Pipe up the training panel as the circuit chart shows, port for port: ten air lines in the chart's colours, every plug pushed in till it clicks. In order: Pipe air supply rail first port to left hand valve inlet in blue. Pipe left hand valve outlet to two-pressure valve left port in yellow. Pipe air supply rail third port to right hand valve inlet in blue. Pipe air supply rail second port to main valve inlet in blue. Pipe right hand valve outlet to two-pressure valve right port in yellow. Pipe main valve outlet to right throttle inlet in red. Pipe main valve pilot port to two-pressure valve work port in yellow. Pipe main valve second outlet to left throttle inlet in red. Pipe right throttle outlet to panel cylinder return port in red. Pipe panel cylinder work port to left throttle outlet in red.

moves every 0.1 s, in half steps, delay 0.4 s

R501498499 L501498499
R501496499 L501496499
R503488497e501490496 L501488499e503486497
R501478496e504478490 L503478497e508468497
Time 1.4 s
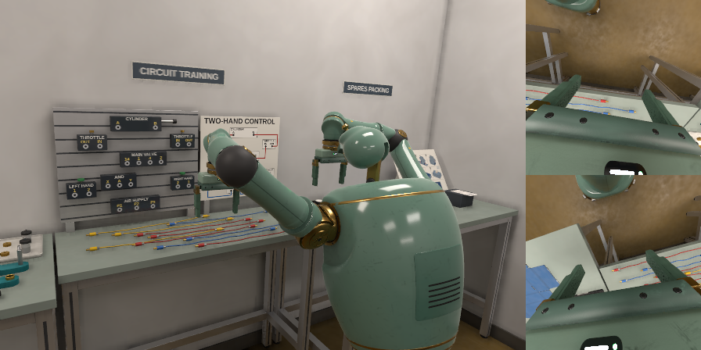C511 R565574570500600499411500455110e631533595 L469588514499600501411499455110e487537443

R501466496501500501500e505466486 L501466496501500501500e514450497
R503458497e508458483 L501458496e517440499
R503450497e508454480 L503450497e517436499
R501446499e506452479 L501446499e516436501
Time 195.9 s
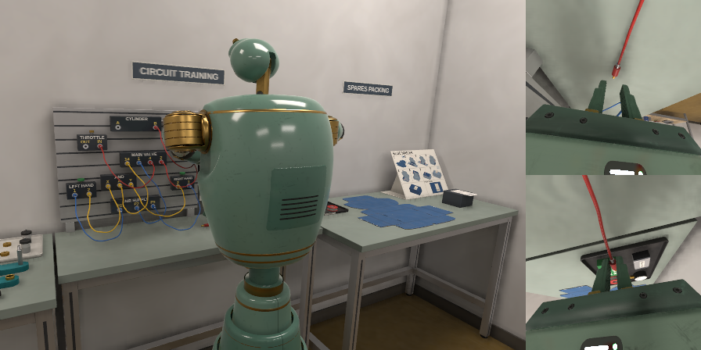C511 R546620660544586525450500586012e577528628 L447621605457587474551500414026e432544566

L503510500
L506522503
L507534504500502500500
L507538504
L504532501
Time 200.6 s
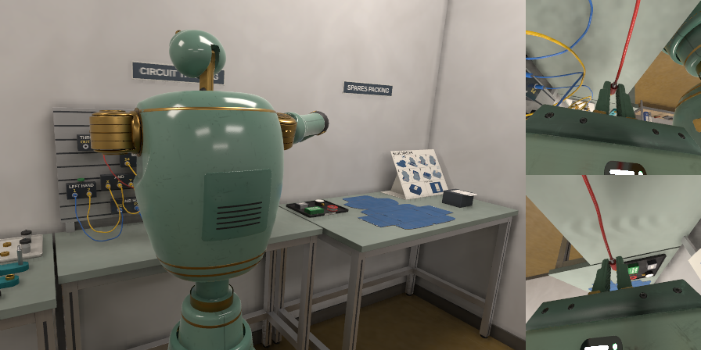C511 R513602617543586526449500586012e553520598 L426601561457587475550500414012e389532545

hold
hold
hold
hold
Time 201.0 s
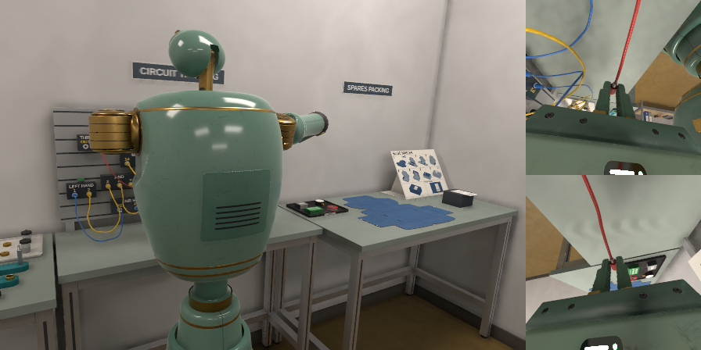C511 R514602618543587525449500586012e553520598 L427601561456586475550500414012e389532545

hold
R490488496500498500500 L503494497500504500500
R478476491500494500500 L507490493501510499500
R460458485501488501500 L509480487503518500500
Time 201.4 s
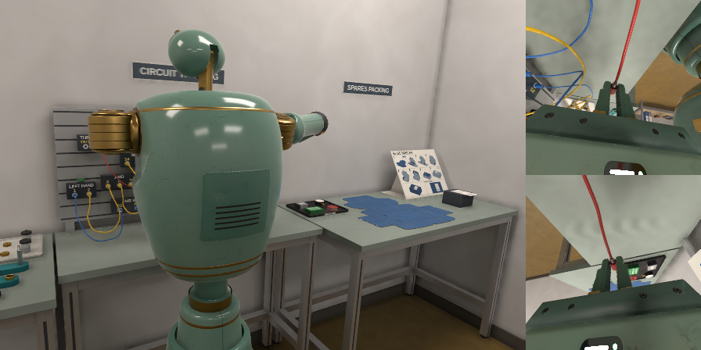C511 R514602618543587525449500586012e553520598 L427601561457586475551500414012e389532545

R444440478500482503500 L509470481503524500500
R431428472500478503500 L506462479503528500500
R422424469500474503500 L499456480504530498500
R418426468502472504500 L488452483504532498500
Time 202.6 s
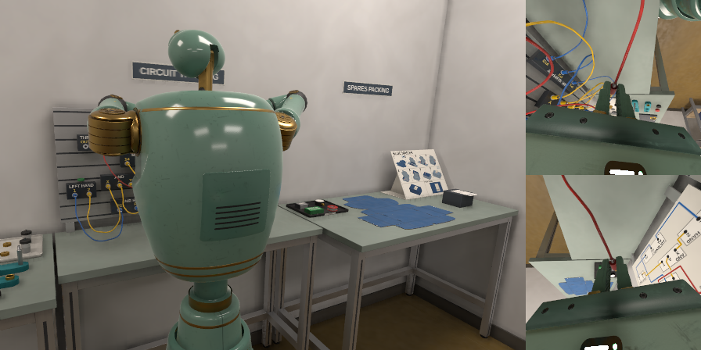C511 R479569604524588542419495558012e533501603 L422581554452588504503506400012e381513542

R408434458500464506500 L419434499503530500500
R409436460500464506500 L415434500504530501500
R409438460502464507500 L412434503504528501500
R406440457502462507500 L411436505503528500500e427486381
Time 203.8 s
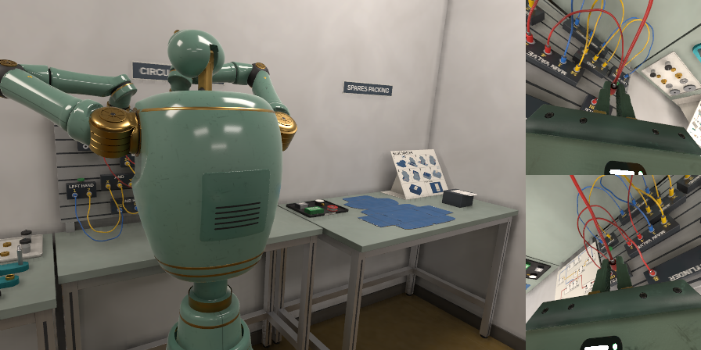C511 R420531579480587546402485485012e495478592 L372542555470587540441516421012e338495485

R385518495502476504500e426536477 L464530516504526498500
R391526508500482506500 L470538524503524500500
R402528518502486504500 L471538531503520500500
R422524529502488504500 L472530536503514500500
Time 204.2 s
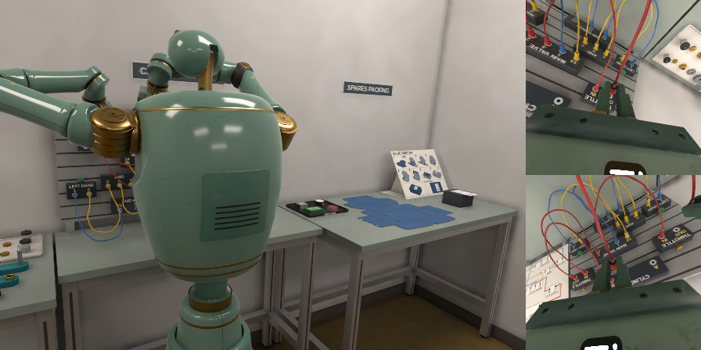C511 R398526572468586540409483463012e481479586 L358539557480585548425518436012e334501470

R445516533502492504500 L475520536503508500500
R470508529 L484510526
R489504517 L495504512
L500500503
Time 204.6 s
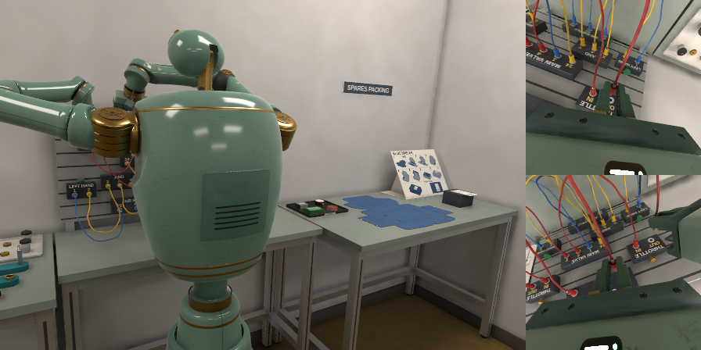C511 R376531574462585536414482452012e466487581 L351547563488585552416519449012e332508467

hold
hold
hold
hold
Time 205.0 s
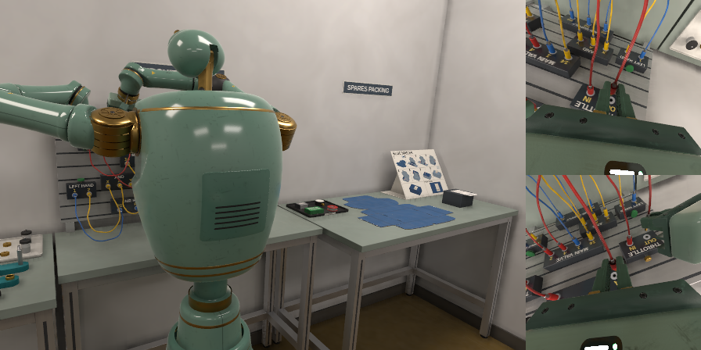C511 R370533578459584535416480450012e461491579 L348549567489584553415520451012e332509470

hold
hold
hold
R500498511 L493496507
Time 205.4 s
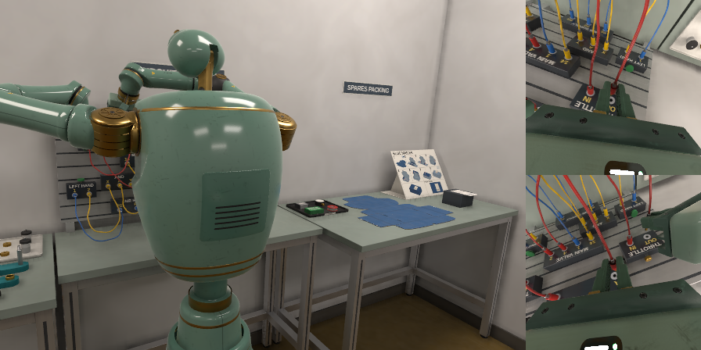C511 R370533578459584535416480450012e461491580 L348549567489584553415520451012e332509470

R499498521 L485496513
R497498527 L482498519
R494498527 L484498520
R492498520 L488498519
R492498514 L492498514
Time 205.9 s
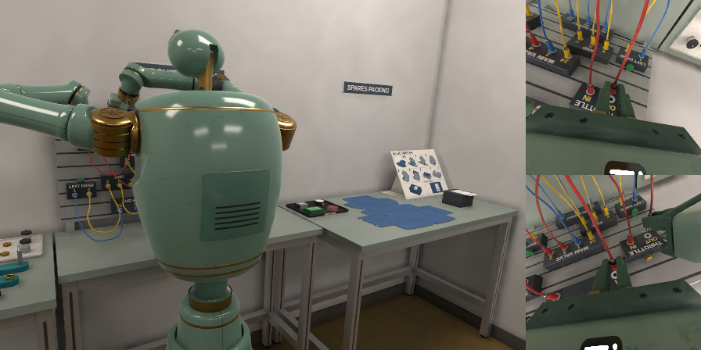C511 R370533580459584535416480450012e462491580 L347548568489584553415520451012e332509470

L495498509
R497498506 L497498506
hold
hold
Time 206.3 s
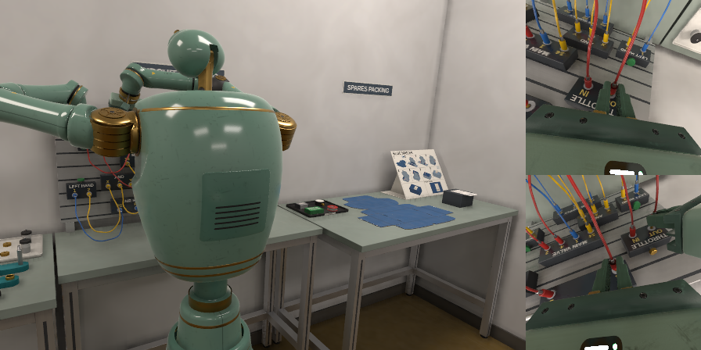C511 R368533585459585535416480450012e461492580 L343548572489585552415520451012e332509473

hold
R493500513 L493498513
R489500520503500503500 L489498520503500503500
R486500527 L486498527
R484500532 L483500530506500503500
R483500530506500503500 L484500529
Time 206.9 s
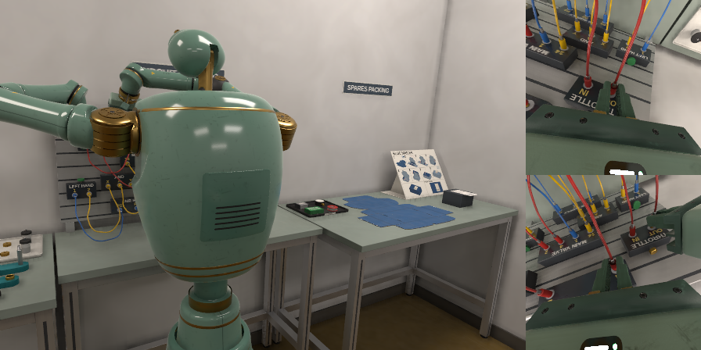C511 R368533585460585535416480450012e461492580 L343548572490585552415520451012e332509474

R487500523
hold
hold
hold
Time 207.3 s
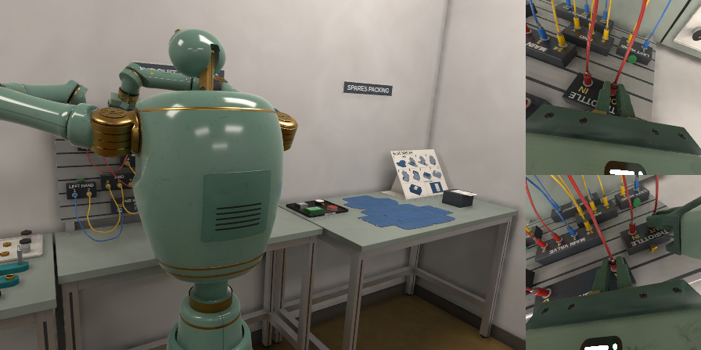C511 R367533587460585534416480450012e459494579 L342548574490585552415520451012e332509477

R495500512 L495500512
R500500500 L501500501
R501500499 L503500500
R503500500499500501514 L503498500501500501514
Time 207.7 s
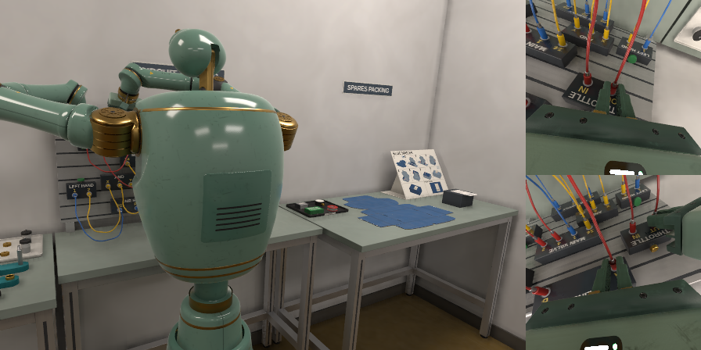C511 R367533587460585535416481450012e459494579 L342548574490585552415520451012e332508477

hold
R501500501500500500500
hold
R501498496501500501510 L500498497501500499510
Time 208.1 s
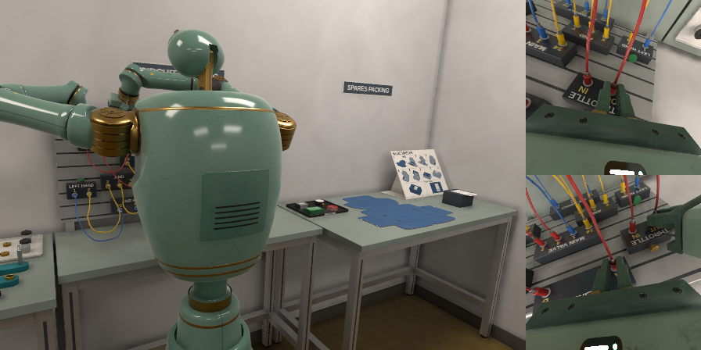C511 R367533587459584536416481449014e460492580 L342548574489584553415520451012e332509475

R507492490 L502492491
R514482485500500500500 L508482483
R523462472 L516466465
R531448455 L521454451
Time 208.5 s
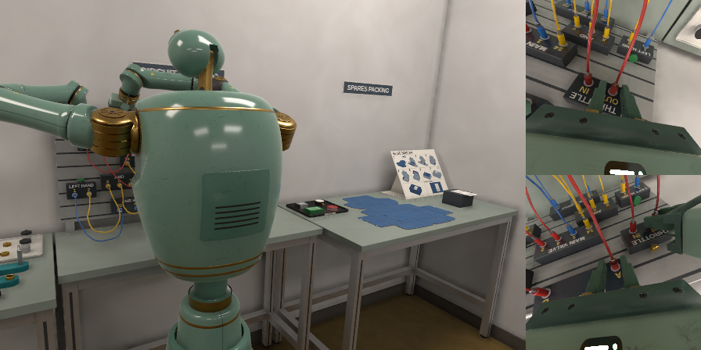C511 R367533587459584536416480449036e461493580 L342548574489584554415520451036e332509475

R536456435e518466492 L525460447
R539476422e514474494 L528476447
R542502416 L530498446
R543522415 L535514445
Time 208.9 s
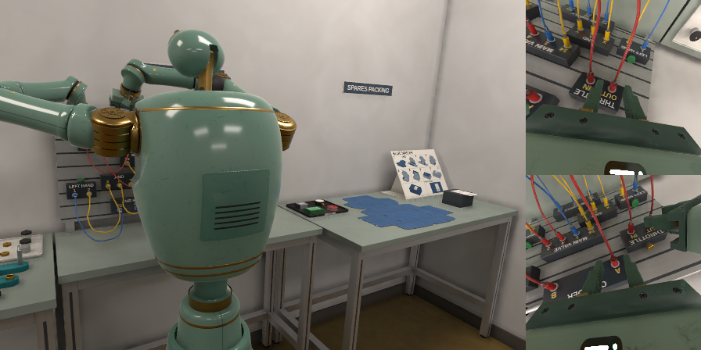C511 R371526581458583536416480449036e464487579 L345542568489583554415520451036e332507469

R543536418 L540526442
R541538426 L540534445
R536534443 L535534453
R525528461 L527528465
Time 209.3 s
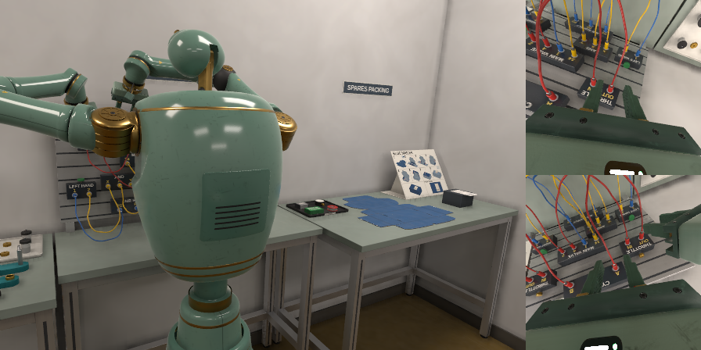C511 R378524567458583536416480449036e466483578 L350540558489583554415520451036e332508463

R515516478 L516516480
R505508491 L507506493
hold
R501500499
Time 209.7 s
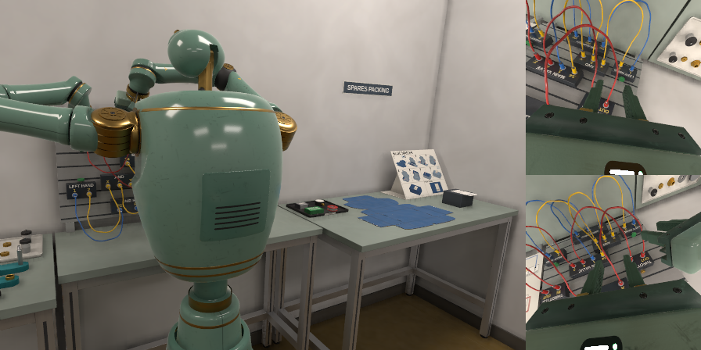C511 R387531553458583537416480449036e466482578 L357547548489583554415520451036e333512454

hold
hold
L500500500
hold
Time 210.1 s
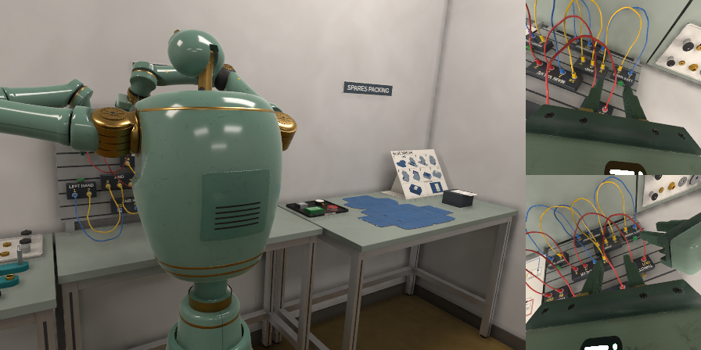C511 R388533551459584536416480449036e466482577 L359548546489584554415520451036e333513453

hold
hold
hold
hold
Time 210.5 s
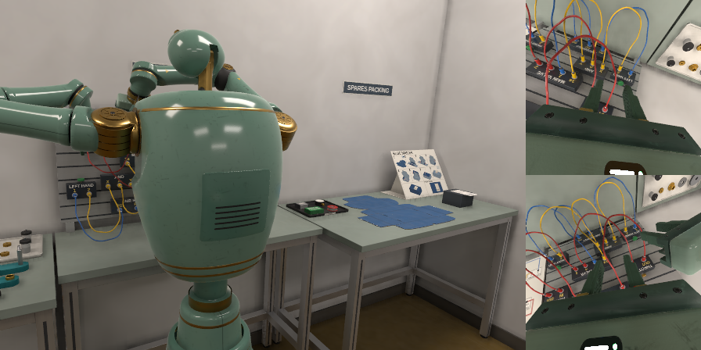C511 R388533551459584536416480449036e466482577 L359548546489584554415520451036e333513453

hold
hold
hold
hold
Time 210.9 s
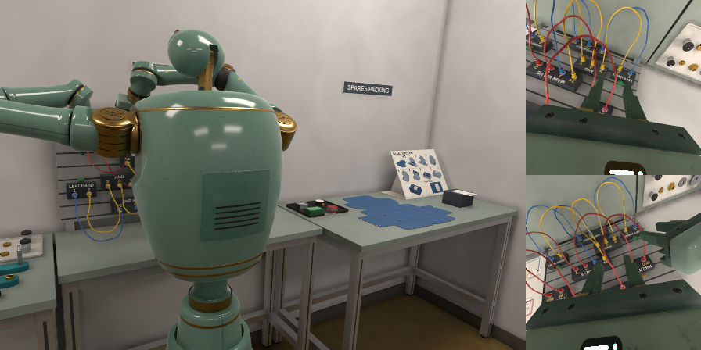C511 R388533551459584536416480449036e466482577 L359548546489584554415520451036e333513453

done
